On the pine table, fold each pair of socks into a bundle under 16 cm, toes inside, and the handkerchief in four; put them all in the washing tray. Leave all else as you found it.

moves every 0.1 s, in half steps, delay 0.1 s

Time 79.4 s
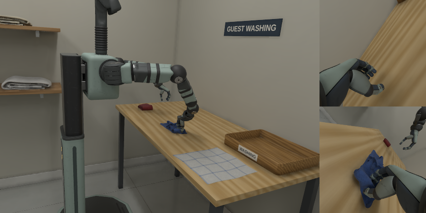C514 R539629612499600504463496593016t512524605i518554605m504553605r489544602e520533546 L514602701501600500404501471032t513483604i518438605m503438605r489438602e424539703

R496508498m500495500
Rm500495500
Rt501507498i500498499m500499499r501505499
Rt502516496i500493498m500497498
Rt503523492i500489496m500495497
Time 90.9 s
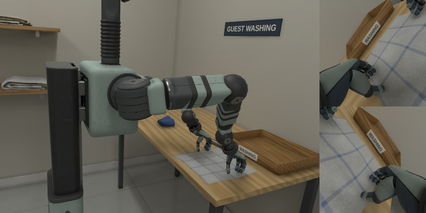C514 R586628492499600499588501548039t513514605i518565606m504565605r490565602e553528432 L562629541499600500407499464038t513486604i518435605m503435605r489435602e484552566

R496514498 L497516497
R495512496500500500500 L497512497
hold
R497510497
hold
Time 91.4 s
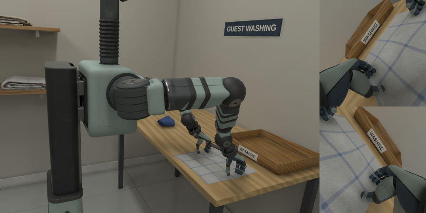C514 R586630492501600501588499548038t513514604i517565605m504565605r490565602e553530433 L562631541501600500407501464038t512486604i518435605m503436605r489435602e484553565

L496510498
Lt501499501i500500501
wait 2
Lt502499500m501499501
R497510497499500502500t500503500i500496500m500497500r500496500 L496510500499502502500t501496500i500504500m500503501r500503500
Rt500505500i500495500m500495500r500495500 L497510501498502504500t501494500i500506500m500505500r500505500
R499508497i500495500r500495500 L498510499i500506500m500505500r500505500
Rt500505500i500495500m500495500r500495500 L498510499t500495500i500507500m500505500r500505500
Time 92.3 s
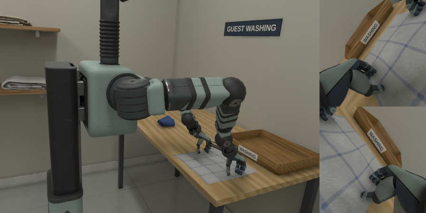C514 R587630492501600501588499548035t512514605i517563605m504562605r490562602e553530433 L562630541500600500406500465033t512484605i517438606m503438605r489438602e484553565

R499508497t500505500i500495500m500495500r500495500 Lt500495500i500507500m500505500r500505500
Rt500505500i500495500m500495500r500495500 L496510500500500504500t500494500i500507500m500505500r500505500
R499510497t500505500i500495500m500495500r500495500 Lt500494500i500508500m500505500r500505500
Rt500505500i500495500m500495500r500495500 L496510500t500494499i500508499m500505500r500505500
R499508497t500506500i500495500m500495500r500495500 L496510500t500494500i500508499m500505500r500505500
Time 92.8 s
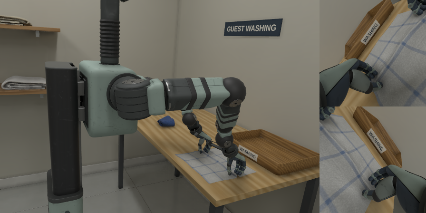C514 R587630492500600501588499548024t512519605i517557605m504555605r490554602e553530433 L563630541500600500407500464018t513476605i517446606m503445605r489446602e485553565

Rt500506500i500494500m500495500r500495500 L498510499t500495500i500507500m500505500r500505500
R501508498t500507500i500494500m500495500r500495500 L498508499498500504500t500495500i500506500m500505500r500505500
Rt500507500i500494500m500495500r500495500 L498510499t500494500i500507499m500505500r500505500
R501508498t501508499i500494500m500495500r500495500 Lt500494500i500507498m500505500r500505500
Rt501509499i500494500m500495500r500495500 L496510498m500505500r500505500
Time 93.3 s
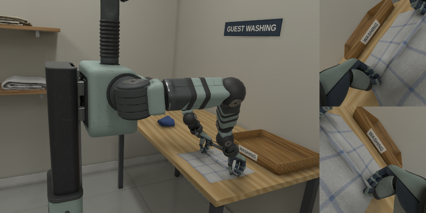C514 R588630492500600501588500548011t512525605i517549606m504547605r490546602e553531433 L564630541499600499407499464002t513470605i517456606m503453605r489453602e485553564

R503510499t501508499i500494499m500495500r500495500 L499510502t500499499m500505500r500505500
Rt500507499i500493498m500494499r500495500 L499510502500500504500i500501500m500506500r500505500
R499508497t500503499i500497499m500498499 L499510502t501491497i500503499m500501499
Rt501511497i499494498m500498499 L499508502t501482495i499507497m500501498
R501508498t502518493i499490496m500496497 Lt502475491i499510495m500503497
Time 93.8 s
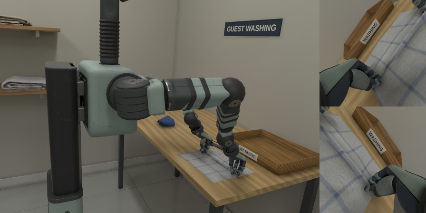C514 R588630493500600501588500548000t513530605i518543606m503542606r490539603e552531434 L564630541497600499407497464000t512471605i518458605m503460605r489461603e486553564

Rt502523491i499487495m500494497 Lt503475490i499512495
hold
R500508496m501494497
Rt503522491i496488495m502493497 Lt501476490m501504498
R502496496 L497494501
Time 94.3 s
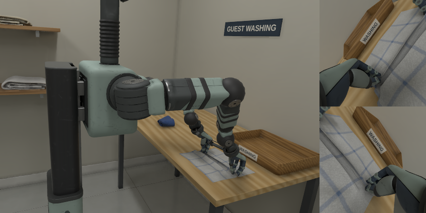C514 R588630493500600500588500548000t512532605i520541605m502542605r490538603e552531434 L564630542497600499407497464000t514466605i523458606m503460604r489461602e486552564

R505472498 L501470503
R508452501 L506452505
R506444501500500500500 L505444504t501477490m501505498
R503458499 L501456503
R499480497
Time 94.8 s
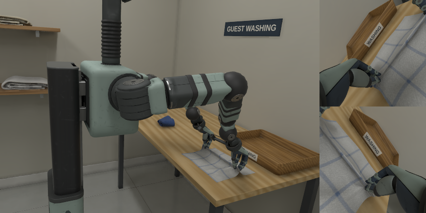C514 R590622494500600500588500548000t512532605i521541605m505542606r490538603e552525432 L566622543497600499407497464000t514465605i523458606m504459605r489461602e487548565

L498496499
R500500500
L498500499
R500496500 L500496500
R507478503501500498500 L507478503502500496500
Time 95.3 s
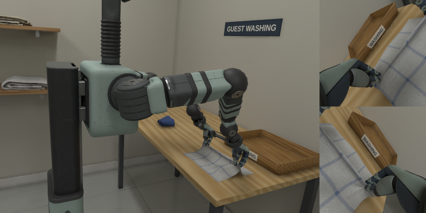C514 R590620494499600500588500548000t512532605i521541605m505542606r490538603e552523432 L566620543497600499407497464000t515465605i524458606m505459605r489461602e487546565

R520454509502498495500 L518456508503500493500e502490501
R531434514504498491500 L528432515505498489500
R536420518505498489500 L536420518506496487500
R532416517507496490500 L535414516506498487500
R521426512507496490500 L522426510506498487500
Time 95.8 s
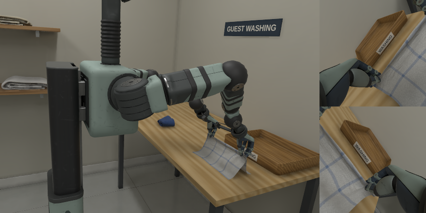C514 R597607497505600503587494549000t512532605i521541605m505542606r490538603e550517432 L572607546504600502407504463000t514465605i523458606m505459605r489461602e488541565

R487466494507498490500e500484480 L486466492506498487500
R452510476505500489500e506500472 L450512475504498486500
R432534467505500489500 L433536468503500488500
R428542465507500490500 L430542466505500489500e469536521
R429550464508500488500 L429548464506500487500e469540519
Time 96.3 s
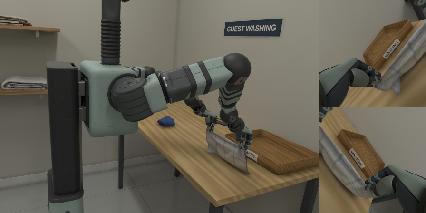C514 R591601495515599508585483550000t512533605i521541605m505542606r490538603e550512426 L567602543516599506409517462000t514465605i523458606m505459605r489461602e483539569

R427556463508500486500 L427558463507500485500e468542517
R432556465508500488500 L432558465507500485500
R441554469507500490500t503522491 L441556469506500487500
R448554474507500490500 L449554473503500488500
R455554478505500489500 L456552476502500490500
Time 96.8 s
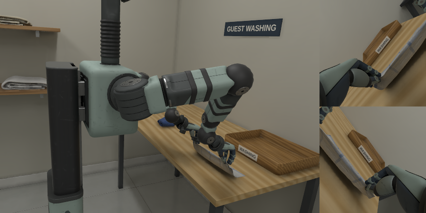C514 R574616486525596515582470548000t512533605i521541605m505542606r490538603e553521425 L550616534528595512412530464000t514465605i523458606m505459605r489461602e475548573

R465546480504500491500m499491496 L464546482504500491500
R474536484505500494500 L473536488503500493500
R484520491i495488495 L483520494
Rt504522491
hold
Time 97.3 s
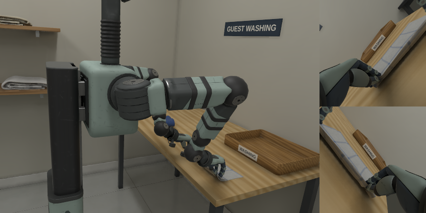C514 R566627482532593519580463547000t511533605i520539605m501542606r490538602e553529431 L542627530535593514414537465000t515465605i523458606m505459605r489461602e487541566

hold
R496494498498496499500 L496496498
R495490496497490501500t503514495i496496498m502498498r499506501 L495490498499502502500t500486494i494506497m499499499r499494501
R495484496495482502500t502495499i498510501m501512500r499516502 L493474497499504506500t498506500i495493501m499487501r499485501
R495478498493476501500t502479500i498524501m501523500r498526500 L493454501499508508500t498522500i496478500m499477501r500475500
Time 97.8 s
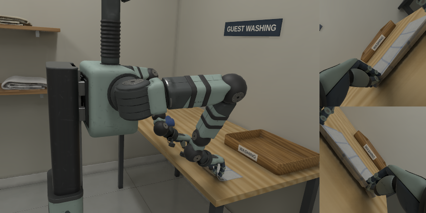C514 R565626482531593519578463550000t511534605i520540605m501542606r490540603e552526434 L541626530534593514414537465000t514464605i523457606m504458605r489460603e486541567

R495470498492472503500t502475500i499525499m501519499r500520499 L492436527497512512500t499526500i498478499m500481500r501478499e403516559
R498464499490466502500i498519499m501514499r501511498 L492428556495516515500i498482498m500485499e396492556
R499464506490462502500t500492499i499508499m501507499r501507499 L490438585496516518500t500509499i499492499m500493500r501493499e403464544
R499468517492462503500t500498500 L493454598495516520500i499498500r500497500e415456532
R501480527491462505500e499480488 L497462604495516520500
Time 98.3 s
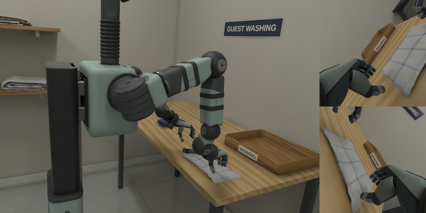C514 R564618482524595519561470573043t513511604i518567605m503566605r489565602e540512452 L539611541523597508407525474043t512489605i518432605m503433605r490433602e462540580

R501494531491462505500e507490484 L497464604495516520500
R503500532492464503500e504502495 L497464604495518520500
R502504534492464503500 L495468599495516520500
R502506534491462505500 L495474579497514516500
R502508534489462504500 L497480556497510512500
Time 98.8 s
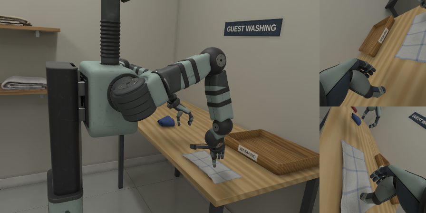C514 R565617491515597517533479592044t513511604i518568605m503568605r489568602e539510451 L538602569506600501401506488044t512489604i517432605m503432605r489432602e447532584

R503508532490462502500 L499488526
R501508531490462502500e507524503 L499494506
R500506533491462505500e513526495
R502506534491464505500e511530500
R503508532490464502500
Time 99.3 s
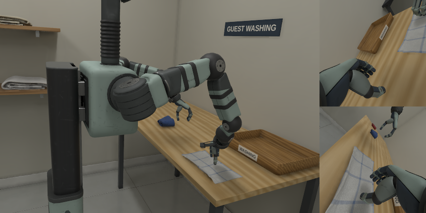C514 R565619500506599511498489599044t513511604i518568605m503568605r489568602e540514453 L537600577500600500400500492044t512489604i517432605m503432605r489432602e447530584

R502508534490462502500
R502508534490462502500
R501508531492464503500
R500506524492472503500
R502502516495480502500
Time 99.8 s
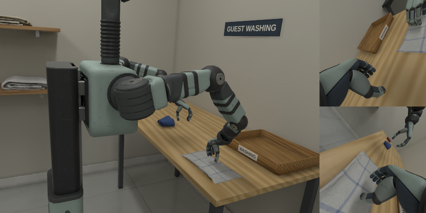C514 R566621510502600503464498593044t513511604i518568605m503568605r489568602e542526456 L537600577500600500400500492044t512489604i517432605m503432605r489432602e447530584

R499500508497490501500
hold
hold
hold
R497502497
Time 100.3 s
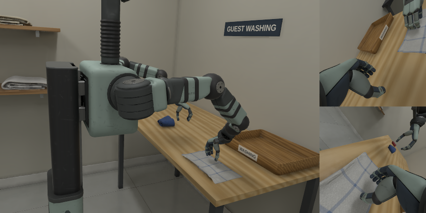C514 R566622512500600500456500590044t513511604i518568605m503568605r489568602e542531456 L537600577500600500400500492044t512489604i517432605m503432605r489432602e447530584

R487518494
R476536489500502500500
R482540492500504500500
R494532495
R499522497
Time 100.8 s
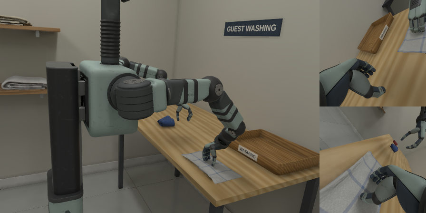C514 R563629511500600500458500591044t513511604i518568605m503568605r489568602e541533457 L537600577500600500400500492044t512489604i517432605m503432605r489432602e447530584

R499512497
R498512495i500500501
R500510496t500501500 L501500498
Ri500501501m500501501
R498508495
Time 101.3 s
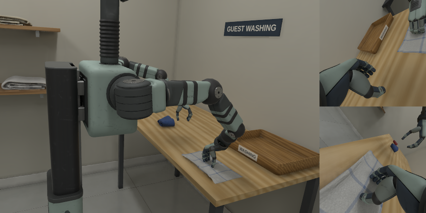C514 R563630512500600501458499591044t513510604i518567605m504567605r489568602e542536456 L537600577500600500400500492044t512489604i517432605m503432605r489432602e447530584

hold
hold
Rt500503500i500498500m500499500r500498500
R498508495500502500500t500506500i500495500m500495500r500495500
R497508497502502501500
R497506497i500494500m500495500r500495500
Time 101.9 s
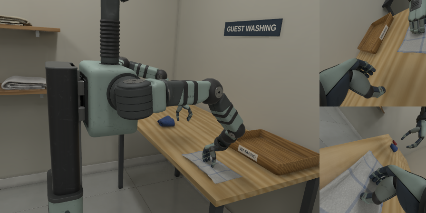C514 R563630512500600502458498591041t513512604i518565606m504565605r489565602e542535456 L537600577500600500400500492044t512489604i517432605m503432605r489432602e447530584

R496506498i500494500m500495500r500495500
Rt500505500i500494500m500495500r500495500
R496508498t500505500i500494500m500495500r500495500
R496508498t500505500i500493500m500495500r500495500
R496506498t500505500i500493499m500495500r500495500
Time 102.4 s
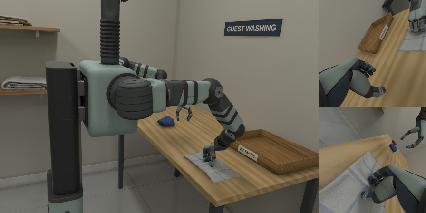C514 R563630512500600502458498591030t512515604i518558606m504557605r489557602e542535456 L537600577500600500400500492044t512489604i517432605m503432605r489432602e447530584

R497506497499500502500t500505500i500493499m500495500r500495500
R497508497t500506500i500494500m500495500r500495500
R496508498i500495500m500495500r500495500
R496506500t500507500i500495500m500495500r500495500
Rt501507500i500494500m500495500r500494500
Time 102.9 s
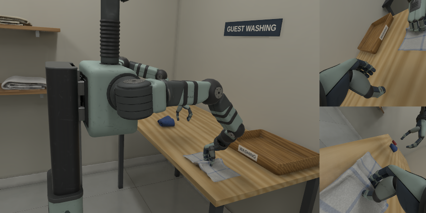C514 R562630513500600502458498591018t512518605i518549606m504549605r489550602e542536457 L537600577500600500400500492044t512489604i517432605m503432605r489432602e447530584

R496506500t501508500i500494500m500495500r500494500
Rt501508500i500494499m500495500r500494500
R495508498t500508499i500493498m500495500r500494500
R495508498t500503499m500495499r500495500
R494506499t501507498i499499499m500499499
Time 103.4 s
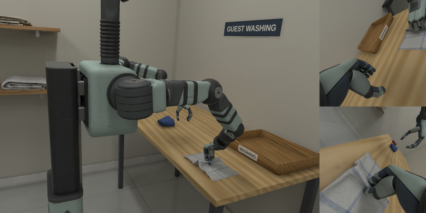C514 R562630513500600502458498591004t512525605i518541605m504542606r489541603e541536457 L537600577500600500400500492044t512489604i517432605m503432605r489432602e447530584

R496506500t502515496i499495498m500498498
R496506500t503523493i499491496m500496498
Rt503523492i499489495m500495498
hold
Rt503520492m501494497
